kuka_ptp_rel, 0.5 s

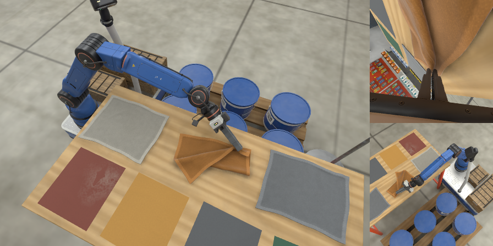R joints -91 33 69 -45 27 4, 346 986 862, 30 81 -50, -76 -11 -64, 4. Camera 801 931 1711, -48 -20 -86, -40 92 1

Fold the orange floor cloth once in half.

PTP_REL {A1 0.02, A2 -0.03, A3 -0.64, A4 1.33, A5 0.50, A6 -1.29}
GRIP(20.0)
